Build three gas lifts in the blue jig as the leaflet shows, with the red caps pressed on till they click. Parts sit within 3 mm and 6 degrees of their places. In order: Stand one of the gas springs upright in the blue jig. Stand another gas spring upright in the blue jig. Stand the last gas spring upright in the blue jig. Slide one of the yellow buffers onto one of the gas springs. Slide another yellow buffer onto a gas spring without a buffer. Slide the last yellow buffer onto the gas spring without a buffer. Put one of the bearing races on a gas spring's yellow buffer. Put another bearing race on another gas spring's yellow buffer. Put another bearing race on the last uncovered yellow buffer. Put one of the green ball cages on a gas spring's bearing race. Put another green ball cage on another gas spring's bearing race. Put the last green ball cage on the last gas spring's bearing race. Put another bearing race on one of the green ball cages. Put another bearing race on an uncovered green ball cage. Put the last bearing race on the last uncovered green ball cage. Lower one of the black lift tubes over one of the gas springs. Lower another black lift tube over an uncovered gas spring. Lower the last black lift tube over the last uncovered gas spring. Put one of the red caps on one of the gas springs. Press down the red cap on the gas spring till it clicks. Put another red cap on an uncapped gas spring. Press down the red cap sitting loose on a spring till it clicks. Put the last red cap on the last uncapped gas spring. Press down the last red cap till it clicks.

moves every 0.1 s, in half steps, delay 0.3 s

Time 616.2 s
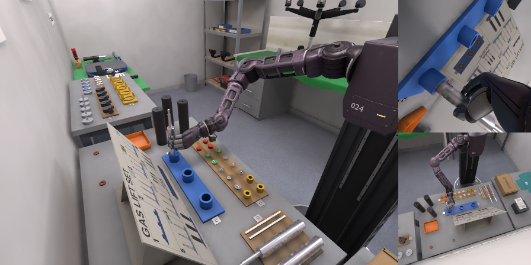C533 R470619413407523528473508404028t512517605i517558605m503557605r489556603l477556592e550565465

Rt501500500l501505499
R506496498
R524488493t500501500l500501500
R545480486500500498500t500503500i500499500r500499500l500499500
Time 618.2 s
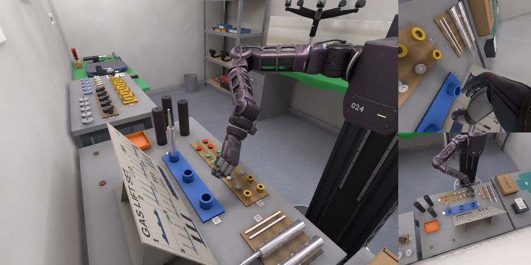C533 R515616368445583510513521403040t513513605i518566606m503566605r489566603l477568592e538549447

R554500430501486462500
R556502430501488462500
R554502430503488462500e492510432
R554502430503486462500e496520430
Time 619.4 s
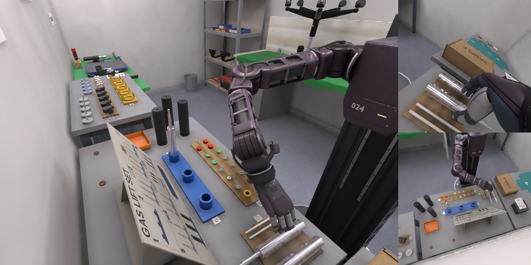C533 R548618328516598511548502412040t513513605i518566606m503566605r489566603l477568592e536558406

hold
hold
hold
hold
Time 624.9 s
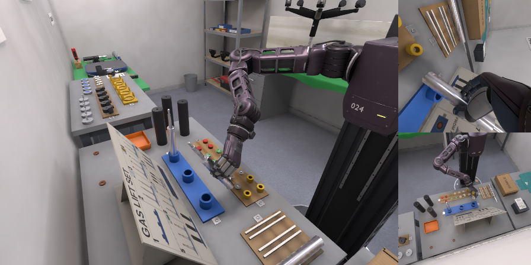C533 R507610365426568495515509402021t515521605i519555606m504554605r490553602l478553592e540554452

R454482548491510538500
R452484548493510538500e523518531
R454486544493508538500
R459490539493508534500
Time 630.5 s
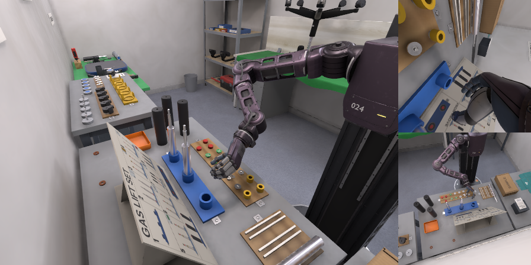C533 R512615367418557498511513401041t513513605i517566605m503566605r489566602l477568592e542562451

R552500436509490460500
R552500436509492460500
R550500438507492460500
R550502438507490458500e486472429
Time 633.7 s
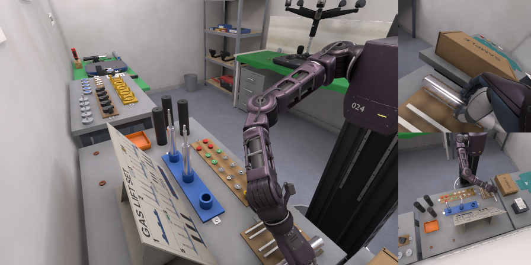C533 R557637313519598511549500413031t513517605i517561606m503560605r489561602l477565592e546575389

Rt500502500i500498500m500499500r500494500l500495500
Rt501514497i500493498m500497499r500497499l500490500
Rt502527492i500489496m501495498r501496499
Rt503533487i499485494m501493496r501495498
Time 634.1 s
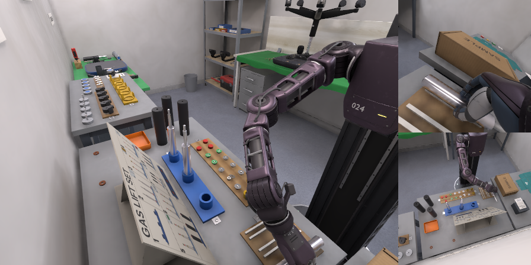C533 R557637313519598511549500413026t513517605i518556606m503555606r489555603l477561592e546575389

Rt503531488l500497499
R502500500t503531488i499483494m500491497l500496499
Rm500491497
Rl501497499
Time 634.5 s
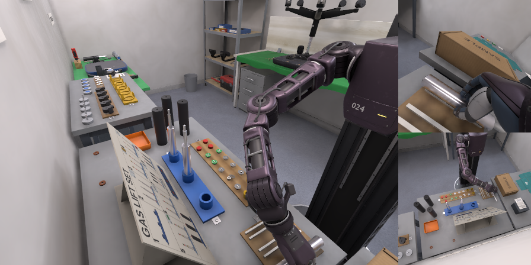C533 R557637313519598511549500413022t513520605i517555605m504555605r490555603l477554592e546575389

R502496500
R502476500
R498452502498502502500
R486430512494502512500l499500500e467448533
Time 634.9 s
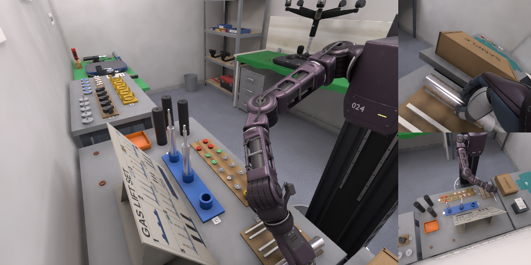C533 R557637313519598511549501413022t513520605i517555605m503555605r490554602l477553592e546574389

R473422525491504524500e458432549
R465438535487504532500e462436559
R461460539485504535500e470446561
R459474541485506537500
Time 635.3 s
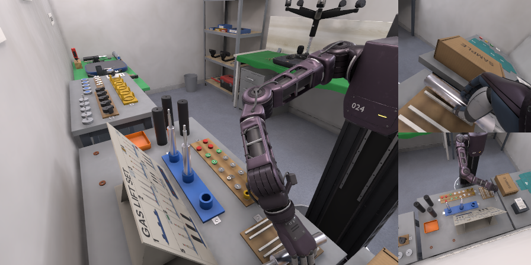C533 R552624316508599507547502412022t515521605i517555605m503554605r490553602l477552591e540566395

R459476541487506538500t500531488l500499500
R461476541487504538500
R461478541487504538500
R459480539485504537500
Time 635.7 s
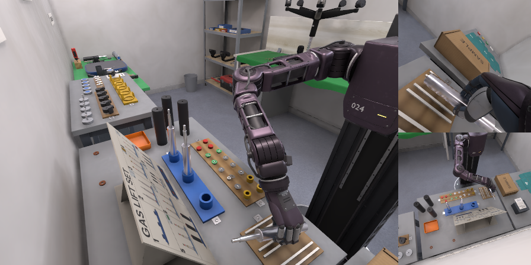C533 R544619323485599497544504410022t515521605i517555606m503554605r490553602l477552591e535556408

R459480539485506537500
R459480539485506537500t499531488i500482494l501499500
R459478539485506539500
R459480539487504540500
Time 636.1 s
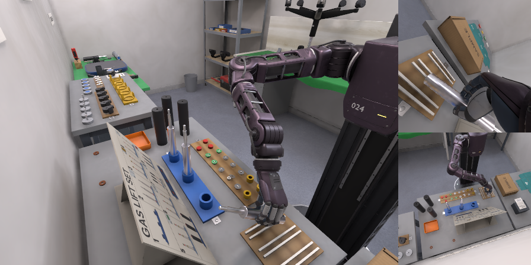C533 R534616331460591488539505408022t515521605i517555606m503554605r490553602l477552591e534553420

R459480539487504540500
R457482539487506538500
R457482539485506539500t498531488l500499500
R457482541485504539500
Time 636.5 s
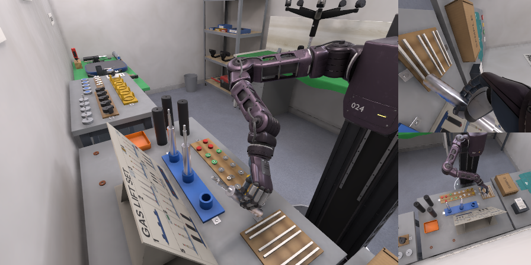C533 R523611340435573481534505406022t515521605i518555606m503554605r490553602l477552592e535558432

R457482541485504539500
R457482539485506539500
R457482537485506537500
R457484535487506538500
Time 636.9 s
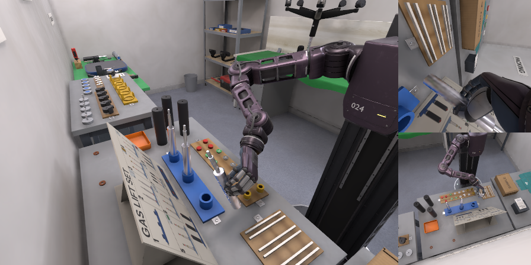C533 R514608347419554477530504405022t514521605i518555606m503554605r490553602l477552592e539564443

R461490533489504536500e525530531
R473502523491504526500t497531488l500498500e519526521
R483510515493502518500e516524513
R496508506
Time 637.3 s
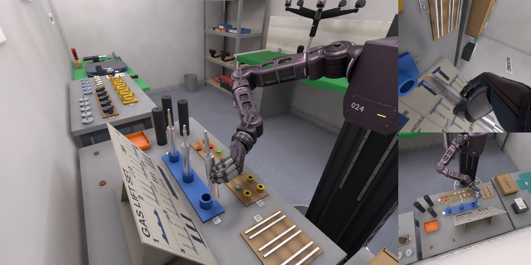C533 R505604354408530476526501403022t514521605i518555606m503554605r490553602l477552592e544571451

R500500502
hold
hold
hold
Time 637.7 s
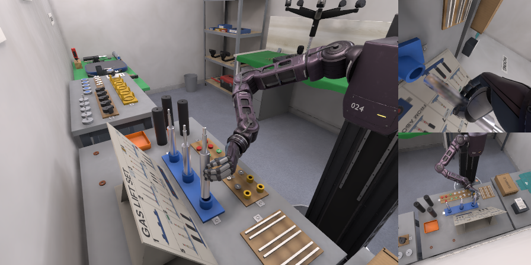C533 R502606357405522476525500403022t514520605i518555606m503554605r490553602l477552592e546574452

hold
hold
R504496498t496531488l501497499
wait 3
R506506502506500500500
R506516502512500500500
R506520502512500500500
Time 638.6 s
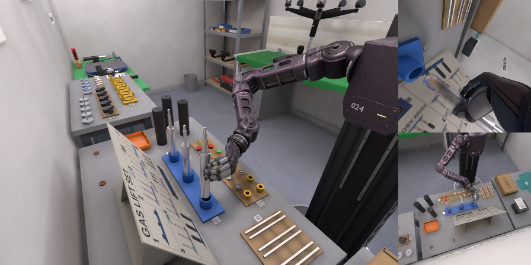C533 R502606356405522476525500403022t514520605i518555606m503554605r490553602l477551592e546574452

R506520500508500500500
R504518500i499483494m500493498l500498500
R504518500502500500500
R502524500
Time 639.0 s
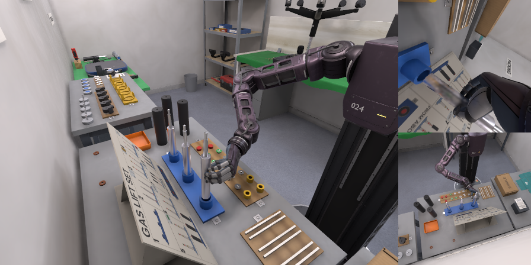C533 R503610357406524477525507403022t514520605i518555606m503554605r490553602l477551592e546574452

R502530500
R502532498
R504528498t498524492i500487496m501494498r500497499
R504518500t498508498i500496499m500498499r500499500l500499500
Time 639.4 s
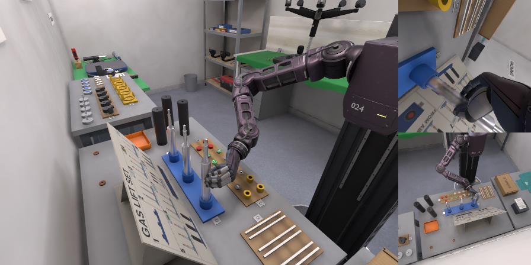C533 R503616357406524478525508403022t513520605i517555606m503554606r490553602l477552592e547577451

Rt500499500i500501500m500501500r500501500l500501500
Rt500497500i500503500m500503500r500503500l500503500
R502498498t499496500i500505500m500505500r500505500l500504500
Rt499490499i500512499m500513499r500512500l500516500
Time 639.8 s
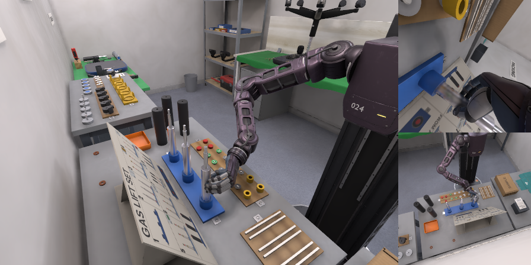C533 R503619357406524477525508403025t514518605i517556606m503555606r489554603l477552592e548580450

Rt499493499i500510499m500510499r500510500l500514500
R502500500t499496500i500506500r500508500l500512499
Rt500501500i500501500m500501500l500504499
hold
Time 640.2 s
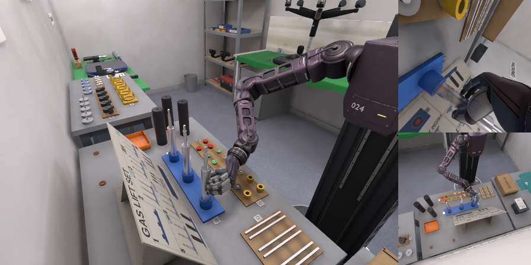C533 R503619357406524477525508403044t513510604i518567605m503566605r489565603l477566592e548580450

R502500500i500499500
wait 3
R514494502
R528488505
R542482509
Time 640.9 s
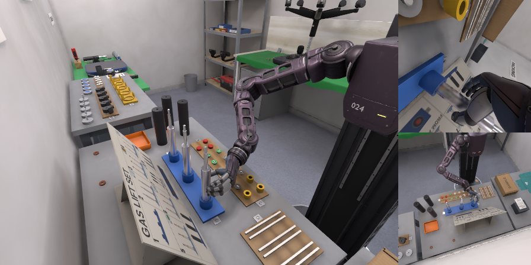C533 R503620357406524477525508403042t513512604i518567605m503566605r489567603l477569592e548580450

R546480510e501486518
R540482507
R528486505
R516494503
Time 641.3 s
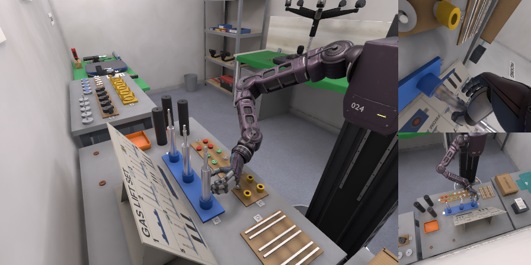C533 R509617359406524478525508403042t513512604i518567605m503566605r489567603l477569592e549579453

hold
hold
hold
hold
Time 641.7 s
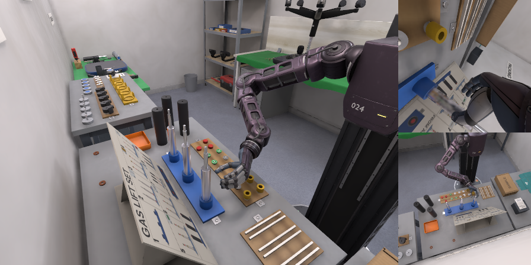C533 R513615360406524478525508403042t513512604i518567605m503566605r489567603l477569592e549578454

hold
R502498496
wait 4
Rt500498501i500503501m500502501r500499499
Rt500491501i501510501m501507501r500487495l501495500
Rt500483500i502518500m501515501r501471480l504476493
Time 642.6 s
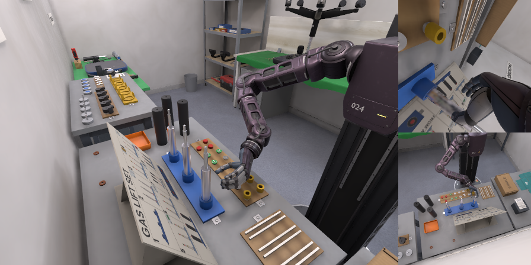C533 R514615360406524477525508403043t513512605i518567606m503567605r489567602l477569592e549578454

Rt500481498i502518498m502519499r502469464l506464476
Rt500486498i501511498m502516499r503480462l504471463
Rt500492498i501506498l503487468
hold
Rr500500495l501500494
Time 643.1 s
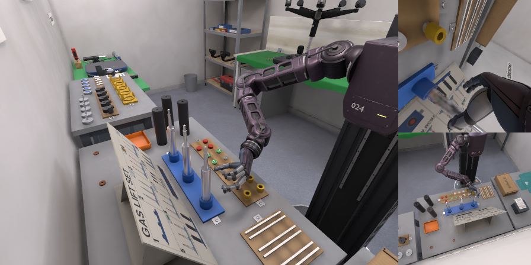C533 R514615360406524477525508403081t513493604i519586605m505586606r492534569l482534570e549578454

Rr500501496l500501496
Rr500500498l500500498
Rr500500499
Rl500500499
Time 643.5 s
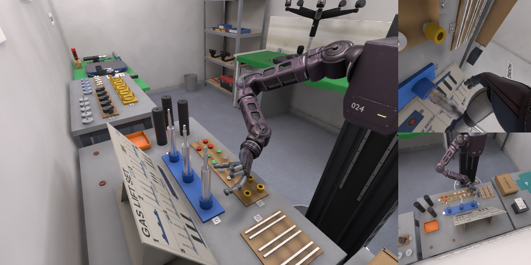C533 R514615360406524477525508403081t513489603i520589604m506589605r492533557l483532552e549578454

R504500498500502498500t500516502i500485502m500490500
R508502500500504490500t500517502i500484502m500488500
R512504500501506480500t500515501i500486501m500488500
R516504501501508470500t500510500i500490500m500488500
R520504501501508464500t500511500i500490500m500488500
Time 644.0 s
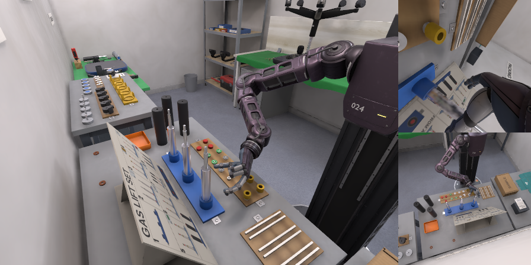C533 R514615360406525478524507403074t513496604i520582605m506584605r492533556l482533550e549578454

R522506503501510462500t500506500i500491500m500488500
R522506503501510462500t500505500i500495500m500495500
R522508503501510462500t500501499i500497499
R522508503501510460500t500511498i499494499m500496499r500501499l500500499
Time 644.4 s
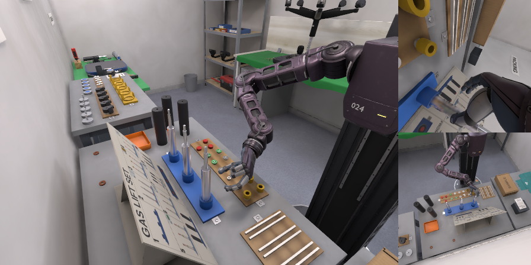C533 R518617360414548484519503402041t513513605i520566606m506567605r492533556l482533550e547575453

R520508503501510460500t500503499i500497499m500497499r500501500l501500500
R520508503501510460500t501512498i499494499m500492498r500501498l500500499
R520508503501510462500t500496501i500503501m500500501r500500501l500500501
R520508503501510462500i500504501m500502501e490478496
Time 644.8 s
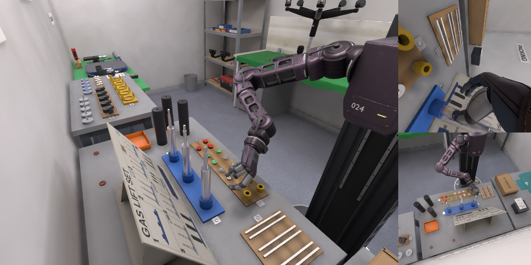C533 R522620361429570490513499401030t513519604i520560605m506563605r492534555l482533549e545572453

R520508503501510460500t499493501r500500501
R520508503501512460500
R520510503499512460500
R520510503499510460500
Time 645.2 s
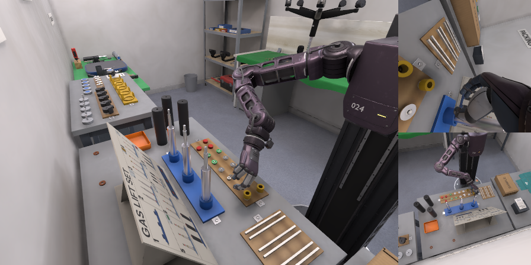C533 R526622362447585495506498400032t513517604i520562606m506562605r492534556l482533550e543568452

R518510503501510462500
R518510503501510462500
R518510503501510464500
R516508503501508470500
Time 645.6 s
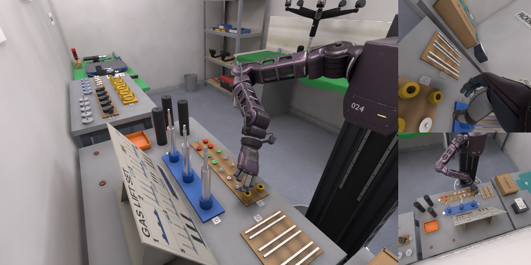C533 R531624363472596498498497400035t513516604i520563606m506563605r492534556l482533550e543565451

R512506502501506478500
R508504500500502486500
hold
R502500498500500498500
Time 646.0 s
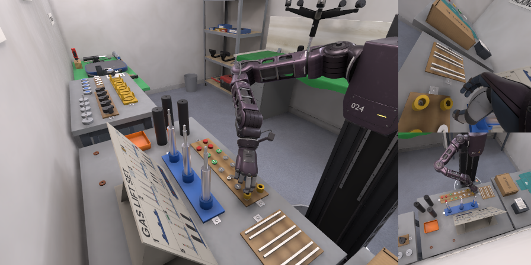C533 R535626364497600500490500400035t513515604i520563606m506563605r492534556l482533550e542565451

hold
hold
R504522498500502500500
R506542496
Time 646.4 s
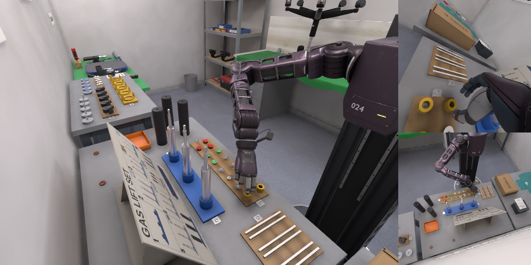C533 R535627364500600500490500401035t513515604i520563606m506563605r492534556l482533550e542564451

R506548496
R502538498t500505500i500494500m500495500
R502524498
R502510498t500505500i500494500m500495500
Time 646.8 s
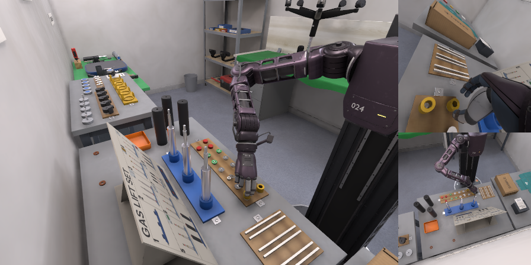C533 R536633364500600500489500401035t513515604i520563606m506563605r492534556l482533550e542568449

Rt500504500i500494500m500495500
Rt500504500i500494500m500495500
Rt500504500i500494500m500495500
Rt500499500i500498500m500494500
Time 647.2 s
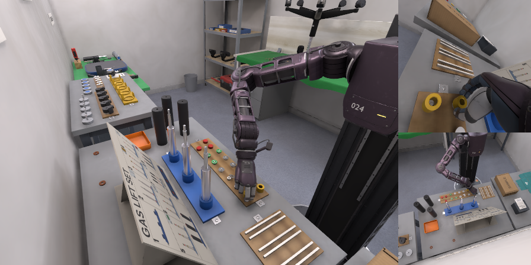C533 R536637363500600500489500401024t513521604i520556606m506558605r492534556l482533550e543570449

Rt500504499i500497499m500498499
Rt501509498i499496498m500497498r500500498l500500498
Rt501513497i499495498l501500498
R502492500r500500497
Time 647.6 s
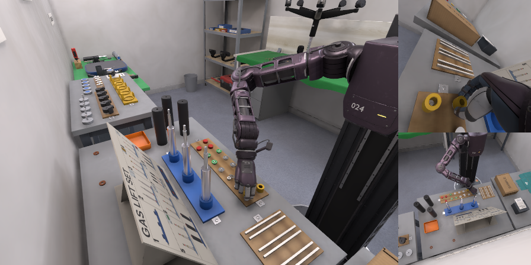C533 R536636363500600500489500401021t512520605i520553606m506554606r492534556l482533550e543570449

R502474500t501512497i499494498m499495498l501500498
R498450498500502500500r500500498e494470508
R492426496500504500500r500500498l500500498
R482406495500506500500
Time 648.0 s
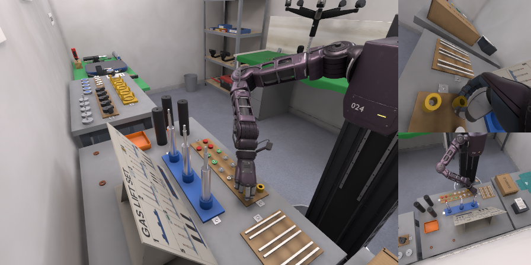C533 R536634364500600500489500401019t512522604i520553605m506554605r492534553l483533548e543569449

R472394493500510500500i499493498r500500498l500500498
R464388491502514500500t501512497r500500498
R460386491502514500500r500500498l500501498
R456386490500514500500r499500498e490444492
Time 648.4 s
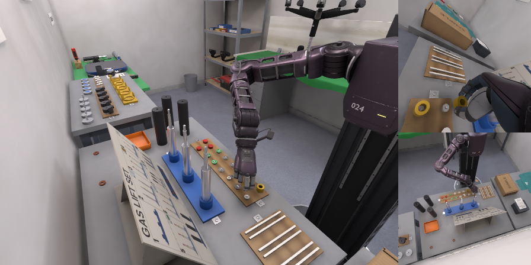C533 R532617363500600500485500401018t512522604i520553605m505554605r492534551l482533546e541560451

R456386488500516500500
R452388488500518500500
R446394488500516500500t502513497r500501499l500501499
R436406486500516500500
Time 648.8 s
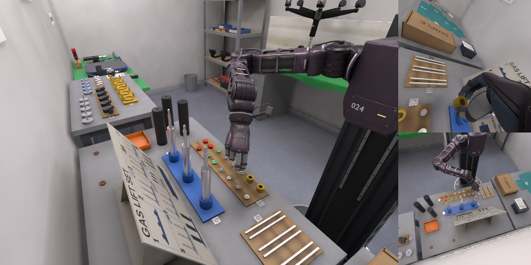C533 R524597361500600500476500403018t512522604i520553605m505554605r492534549l482534544e539549449

R427422483500516500500
R431448484500516502500
R442476488500512502500
R464494493r500501499
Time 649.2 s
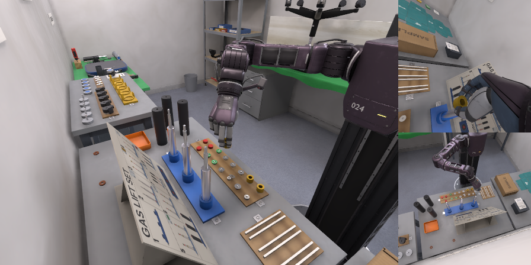C533 R512576359500600500464500407018t512523604i520553605m505554605r492535548l482535543e537541443

hold
R498500498
hold
hold
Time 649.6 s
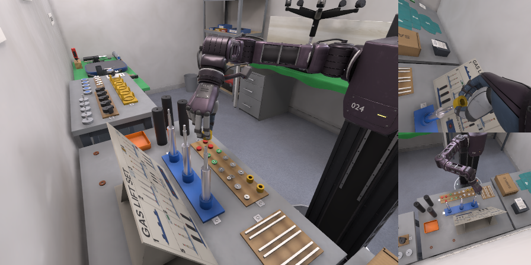C533 R502572357500600500458500409018t512523604i520553605m505554605r492535547l482535543e536540439

R504518500
R506534500e502508508
R504536500
R504526500
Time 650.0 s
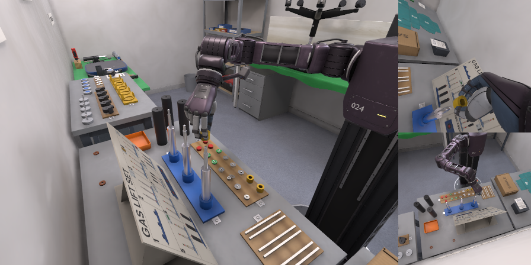C533 R502573357500600500458500409018t512523604i520553605m505554605r492536547l482535543e536541439

R504522498
R504522498
R502524498
R502526500
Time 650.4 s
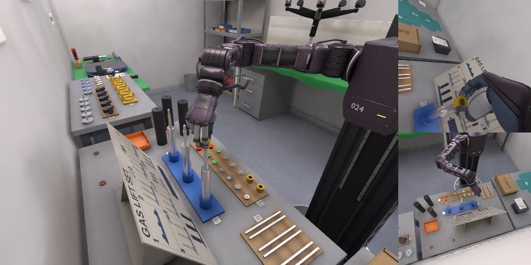C533 R502580357500600500458500409018t512523604i520553605m505554605r492536547l482535543e536543440

R502528500
R504532500
R504544498
R502552498
